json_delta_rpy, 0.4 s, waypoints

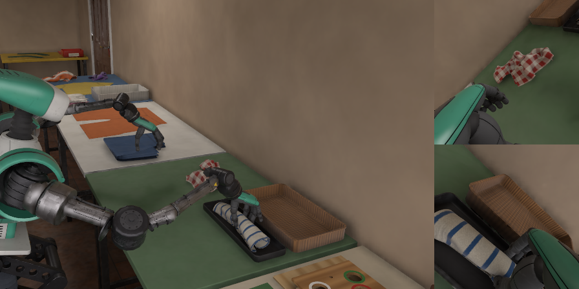R 728 -272 32, 1 1 -100, 99 14 1, 16, tips 16 22 125, 20 54 126, 4 52 125, -12 49 123, -28 90 109. L 582 262 137, -1 1 -100, -98 18 1, 72, tips 15 -3 125, 21 -90 125, 4 -90 125, -13 -91 122, -28 -92 108. Base. Camera 33 -1387 768, 44 83 -33, 89 -46 3

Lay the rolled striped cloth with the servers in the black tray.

{"right": {"position": {"x": -3.0, "y": 0.0, "z": -11.4}, "rotation": {"roll": 0.0, "pitch": 0.1, "yaw": -0.4}, "grip": 0.02, "thumb": {"thumb_x": -0.7, "thumb_y": 17.0, "thumb_z": -3.8}, "index": {"index_x": -0.5, "index_y": -9.7, "index_z": -3.5}, "middle": {"middle_x": 0.3, "middle_y": -3.1, "middle_z": -1.6}, "ring": {"ring_x": 0.3, "ring_y": -3.3, "ring_z": -1.9}, "little": {"little_x": 0.3, "little_y": 0.1, "little_z": 0.1}}, "left": {"position": {"x": -0.5, "y": -0.1, "z": -0.2}, "rotation": {"roll": 0.0, "pitch": -0.1, "yaw": 0.0}, "thumb": {"thumb_x": -0.4, "thumb_y": 0.5, "thumb_z": -0.2}, "middle": {"middle_x": 0.2, "middle_y": -0.4, "middle_z": 0.3}, "ring": {"ring_x": 0.1, "ring_y": -0.5, "ring_z": -0.3}, "little": {"little_x": 0.5, "little_y": -0.2, "little_z": -0.2}}, "base": {"forward": -0.4, "left": 0.0, "turn_left": 0.0}}
